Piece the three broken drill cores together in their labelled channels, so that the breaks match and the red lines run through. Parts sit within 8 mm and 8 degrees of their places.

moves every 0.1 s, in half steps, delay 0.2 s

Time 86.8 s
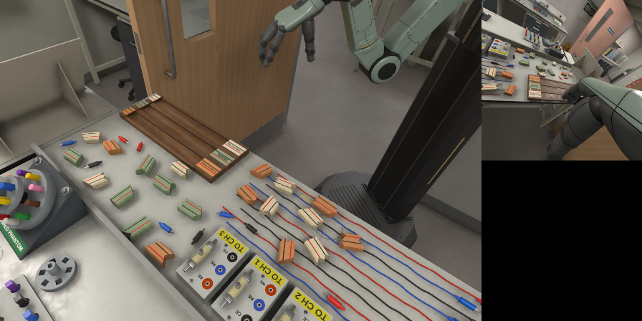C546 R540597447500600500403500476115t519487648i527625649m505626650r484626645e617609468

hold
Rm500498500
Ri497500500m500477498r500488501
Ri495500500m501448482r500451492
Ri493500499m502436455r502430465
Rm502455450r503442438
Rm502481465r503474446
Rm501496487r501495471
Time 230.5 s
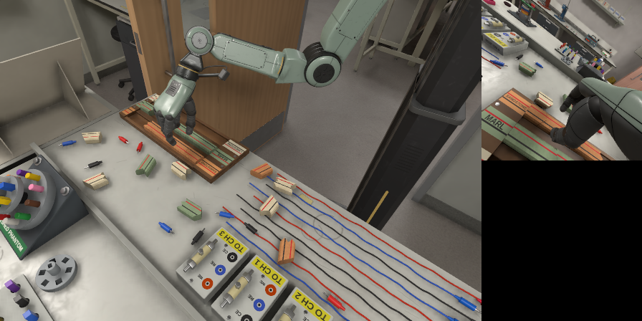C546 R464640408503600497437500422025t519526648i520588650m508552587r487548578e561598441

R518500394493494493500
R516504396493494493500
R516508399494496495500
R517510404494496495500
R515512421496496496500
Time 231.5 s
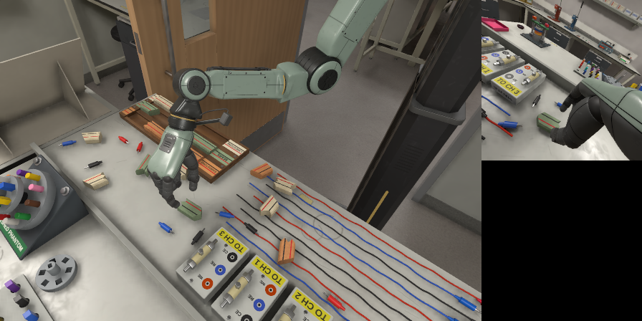C546 R472643359514599491443501418025t519526648i520588650m508552589r487548579e556595426

hold
hold
R506516497
R511532494
R512540492
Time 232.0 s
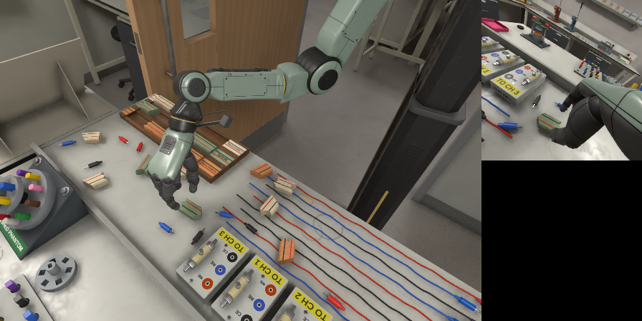C546 R472644359514599491443500418025t519526648i520588650m508552589r487548579e556595426

R512538492t500501500i500498500
R508528494t500504500i500495500
R506516497
R503506500t500504500i500495500
Rt500503500i501495500
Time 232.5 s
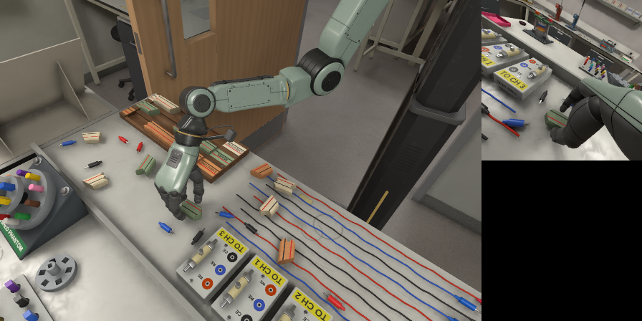C546 R475653357514599491443500418023t519527648i520586650m508552589r487548579e558595426

Rt500503500i501495500
Rt500502500i500496499
R500498500t501508498i501491497m500500498r500501497
R500488500500502500500t501515497i502485496m500500496r500500496
R500476503499506501500t501516496
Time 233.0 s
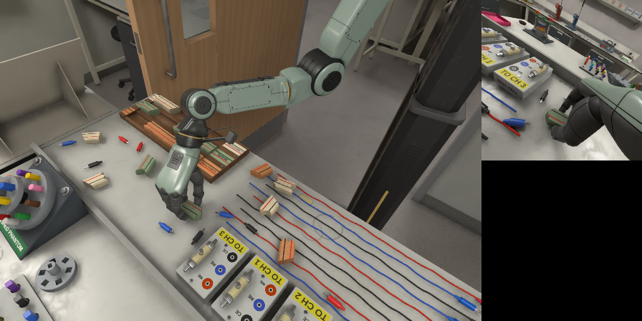C546 R475654357514599490443500418018t519530649i520581650m508552589r487548579e558596426

R496468516499516501500t501517496i502485496m500500496r500500497
R493464531499528504500m500500496r500500497
R488464546500534506500t502516496m500500496r500500497
R483470560502536507500m500500496r500501497
R479478570502536507500m500500496r500501497
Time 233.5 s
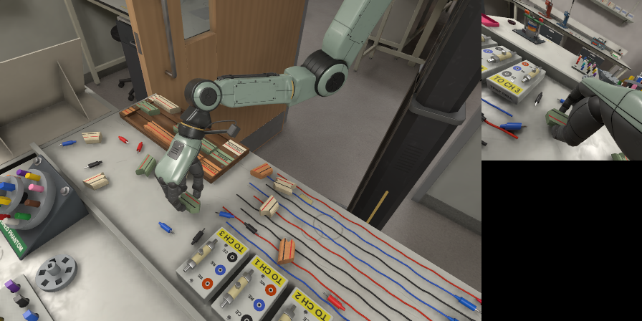C546 R474648360511599488433498426016t519531648i520580650m508552583r487548574e562598428

R478482575503536506500
R477484579503536506500m500501497r500501497
R474488582503534506500
R473492586503534506500
R473492586505536507500m500501499r500502499
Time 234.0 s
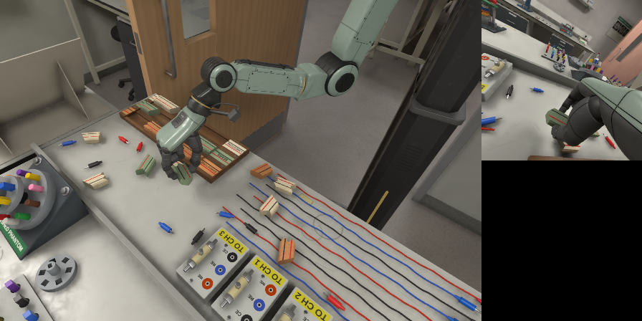C546 R468641379501599487412495453016t519531648i520580650m508553578r487550570e572601434

R474494588506536505500
R474496588506536505500
R473498586506536505500
R473500586506536505500
R473502583507536504500
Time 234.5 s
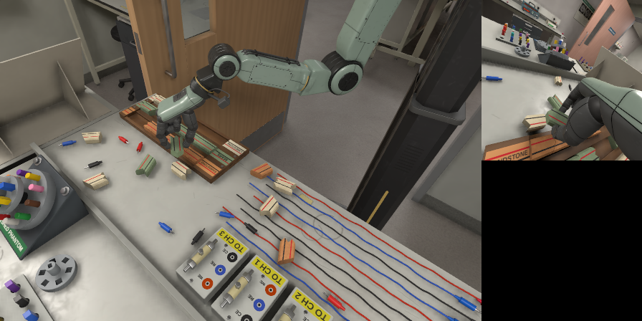C546 R461639403492599491402491484017t520531648i520580650m508554576r487552568e576602438

R474504582507536504500
R475506578507536504500
R477508573506536503500
R478510566507536501500
R480512558509536502500
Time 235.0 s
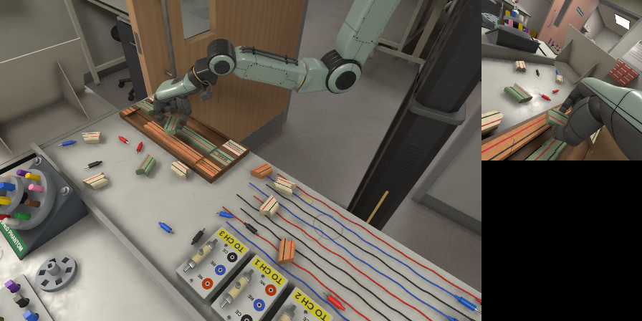C546 R453640427487599500402487518017t520531648i520580650m508554576r487552568e575602440

R484516545509536502500
R489518530507538501500
R494510513502546504500
R499504501496556504500
R500500497492564506500
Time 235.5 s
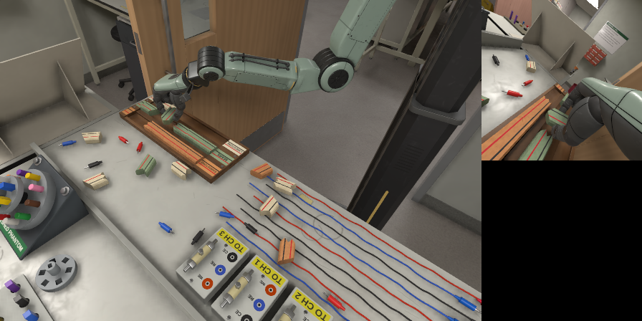C546 R449644441487599510415483550017t520531648i520580650m508554576r487552568e569601439

R499500499492570506500
R499500499492574506500
R499500499490578508500
R499500499490582508500
R500498497489582506500
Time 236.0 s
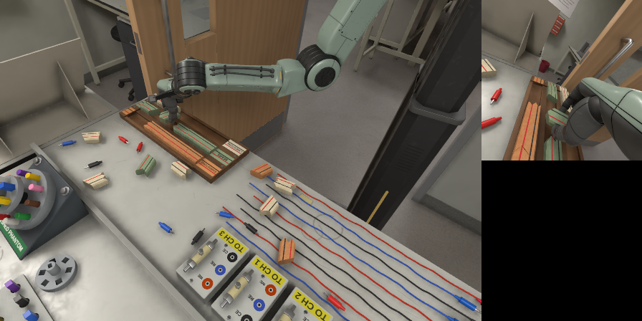C546 R449645442486598511461485591017t520531648i520580650m508554576r487552568e555595432

R500498497488582508500
R500498500489580506500
R500498500490574505500
R501496499492558503500
R501496499493538502500
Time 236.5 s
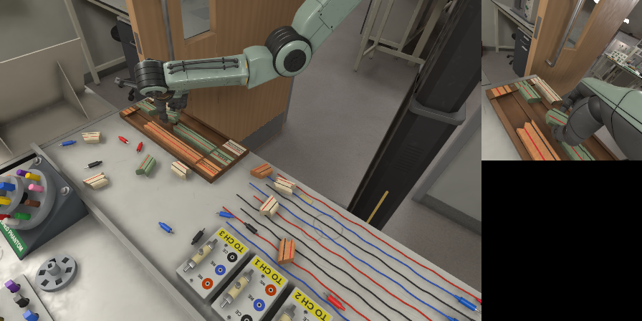C546 R448645442486598512537494593017t520531648i520580650m508554576r487552568e532581426

R503498500496520502500
R501498501497510500500
hold
hold
hold
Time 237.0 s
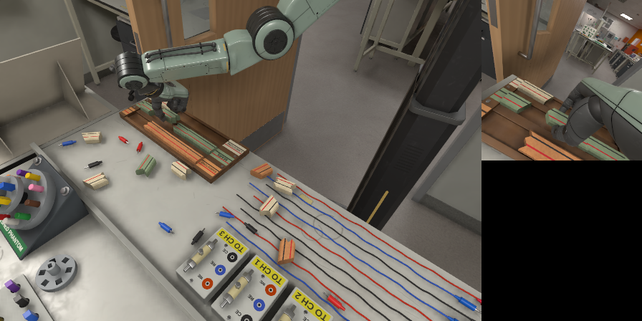C546 R449645442487598512565500576017t520531648i520580650m508554576r487552568e521571427

hold
R501508499
R500516497500502500500
R499522499
R499522499
R501520499
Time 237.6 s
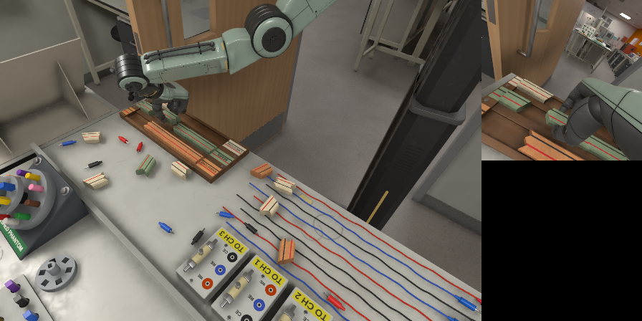C546 R449646442487598512566500575017t520531648i520580650m508554576r487552568e520570427

R503510497
R506504497
R506504497t502512497i502489497
Rt501504499i501496499
R501502499t500499500i500501500
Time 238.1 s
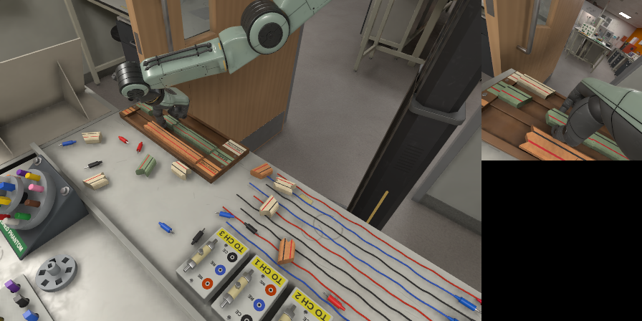C546 R449651441487599512566500575017t520531648i520580650m508554576r487552568e519568426

hold
Rt500499500
Rt500499500i499500500
Rt500497500i500502500
Rt500496500i500502500
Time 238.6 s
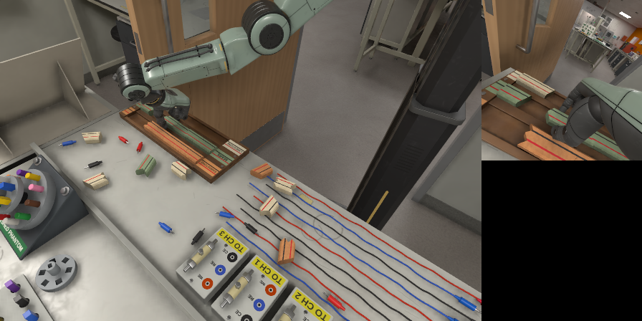C546 R449651441487598511566500575019t520530648i520582650m508554576r487552568e519568426

hold
hold
Rt500496501
hold
R500488500
R500474500t499496500
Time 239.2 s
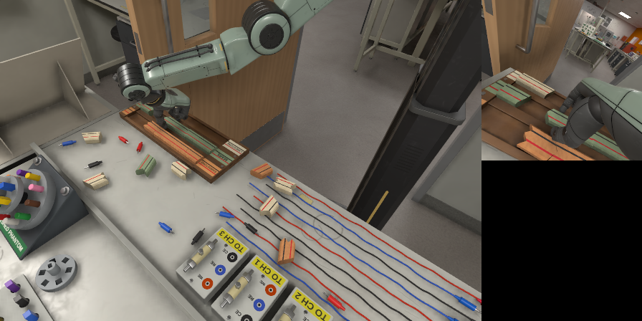C546 R449651441487599512566500575022t520528648i520584650m508554576r487552568e519568426

R507470493499492501500t499497500
R516472485500484500500t500501500m500499505r500498504
R523474481501478501500t500501500i500502500m500499507r500497507
R530480473500472500500m500500507r500497508
R538486467501466499500i500502500m499500507r500499507
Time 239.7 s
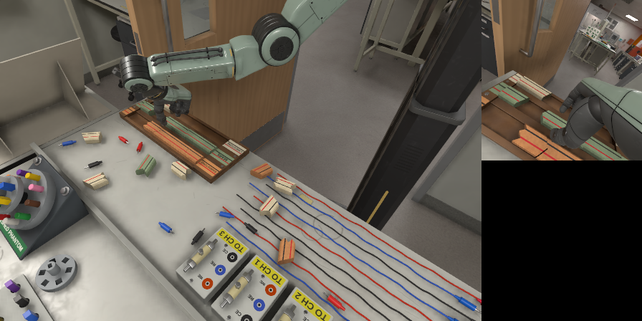C546 R451644439486598510560501580025t519525649i520584650m508553579r487551570e526575426

R539488466503462500500m499500506r500500505
R542490463500460500500m500500503r500500503
R543492461500460500500m500500502
R545494460500462500500m500500502
R545496460500462500500
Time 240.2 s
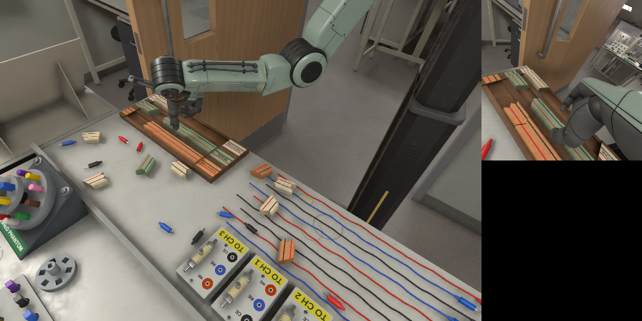C546 R461640429483598504530501596025t519526649i520587650m508553587r487549579e545589425

R545496457500462500500
R546496455500462500500m500500501
R550496454500462500500
R552496452500462500500
R551498449500462500500
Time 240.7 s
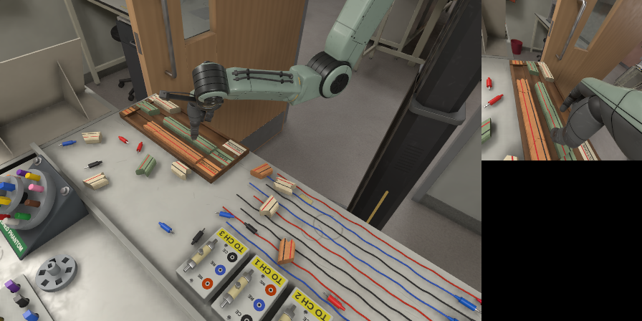C546 R474639417482598498493500600025t519526649i520587650m508553589r487549579e563598427

R555498445500462500500
R560498443500462500500
R564500439499462499500
R568502435499462499500
R572502430500462500500
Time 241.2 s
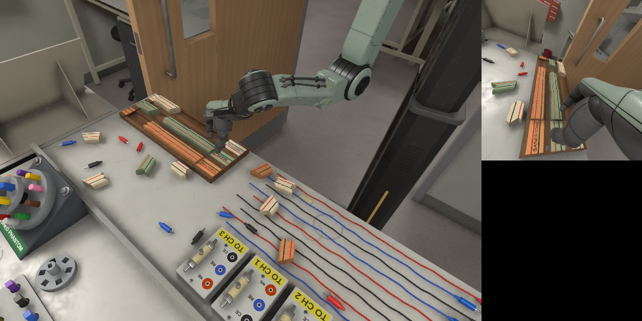C546 R490638401484598493458499591025t519526649i520587650m508552590r487549579e580602431

R576502426499464499500
R578506423499468499500
R578508423499472499500
R576510423499476499500
R573514426499480499500
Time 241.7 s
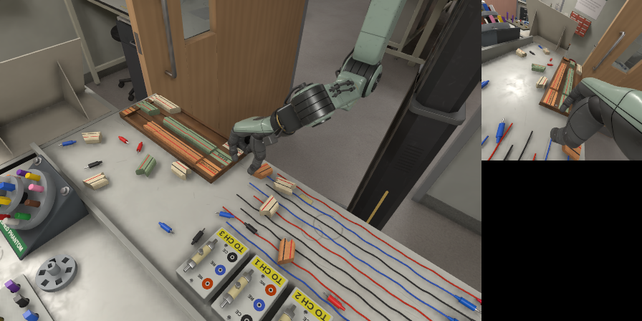C546 R510639381487598489430499572025t519526649i520587650m508552590r487549579e590604437

R564518436499486499500
R550520451498492496500
R530516470498496496500
R511512488499498499500
R501508496
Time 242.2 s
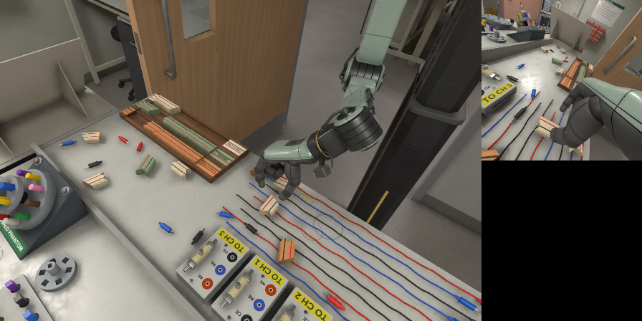C546 R528643364489598487421499561025t519526649i520587650m508552590r487549579e592604435

hold
hold
R496516496
R494532492
R492538490
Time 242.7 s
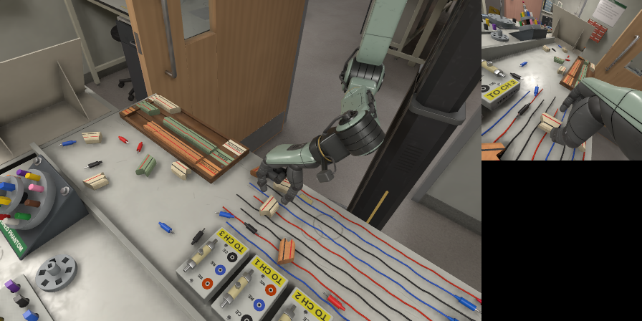C546 R528645363489598486420500560025t519526649i520587650m508552590r487549579e592604435

R492536490t500501500i499498500
R494528492t500505500i500495500
R497516494
R499506499t500504500i501495500
Rt500504500i501495500
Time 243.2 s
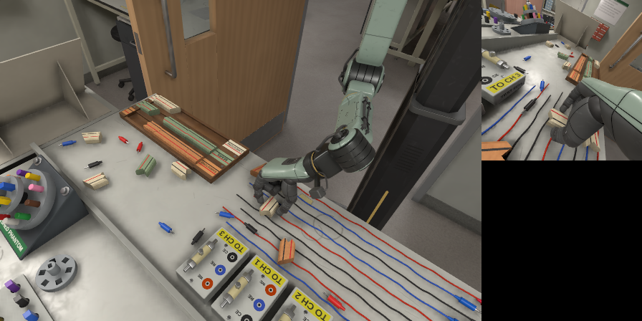C546 R526654360489598486420500560021t520528649i520584650m508552590r487549579e591603433

Rt500500499i500499500
Rt500506498i500494498m500500498r500500499
R500498500t501512497i501488497m500499496r500500496
R499484501t501516497i502484496
R493468507500498500500i502485496m500500496r500500496
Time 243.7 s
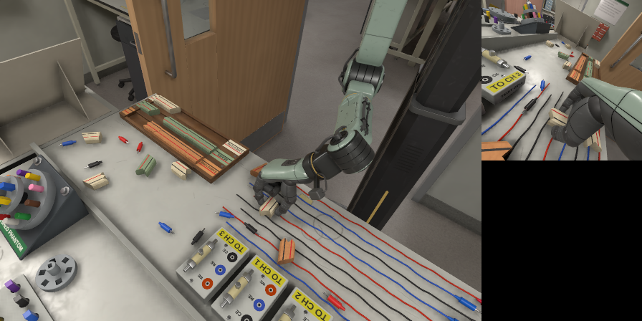C546 R526654360489598486420500560017t519531648i520581650m508553589r487549579e591603433

R476458532500486500500t501516496i502485496m500500496r500500497
R457454559500474500500m500500496r500500497
R447462573500468500500t502516496m500500496r500501497
R443472575500468500500m500500496r500501497
R445482572500468503500
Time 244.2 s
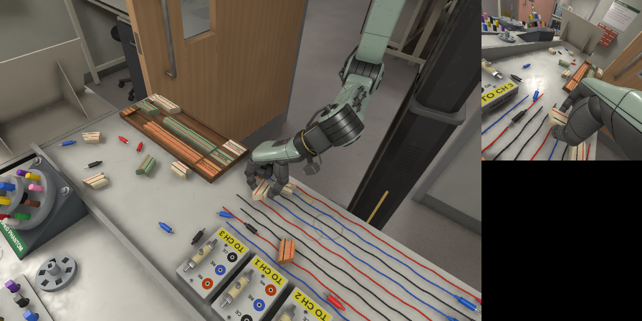C546 R519645369492598485413500549015t519532648i520581650m508552582r487549573e593604439

R449486565500470503500m500501497r500501497
R452490562501472501500
R452492562501474501500
R453492560499474501500m500501498r500501499
R455494559499474501500
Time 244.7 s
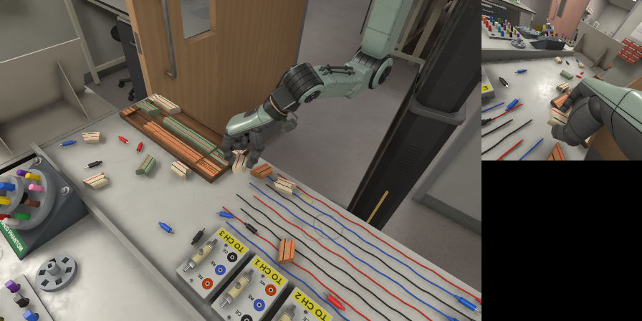C546 R505640388497599483402501521016t520532648i520581650m508553577r487550568e601604449

R455494559500474503500
R455496559501474501500
R453496560501472501500
R451496563501472501500
R447498568501470501500
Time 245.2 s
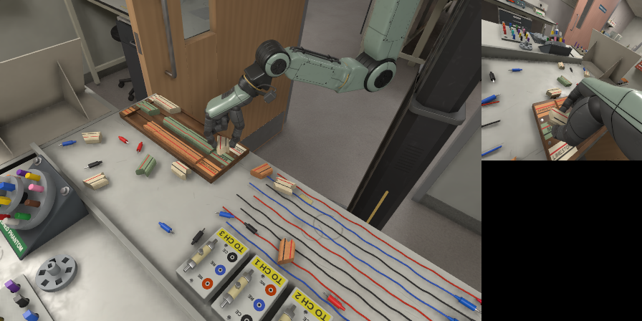C546 R493639404501598482400501496016t520532648i520581650m508554575r487551568e602604446

R443498572501468501500
R440498578501466501500
R439500579501464501500
R437502581500464500500
R436504582500462500500
